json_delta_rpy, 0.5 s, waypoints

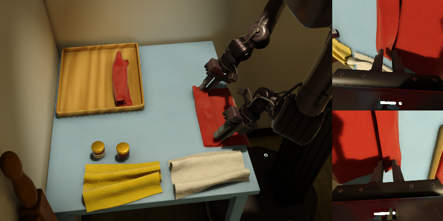R 281 -163 30, 53 0 -85, 85 -1 53, 18. L 274 65 27, 61 0 -79, -79 0 -61, 18. Base. Camera 550 808 1039, -8 -65 -75, -99 12 0

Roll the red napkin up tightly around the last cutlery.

{"right": {"position": {"x": -12.9, "y": 0.3, "z": 20.7}, "rotation": {"roll": 0.0, "pitch": -0.4, "yaw": 0.0}}, "left": {"position": {"x": -12.3, "y": 0.2, "z": 18.2}, "rotation": {"roll": 0.0, "pitch": -0.1, "yaw": 0.0}}, "base": {"forward": 0.1, "left": -0.1, "turn_left": 0.0}}
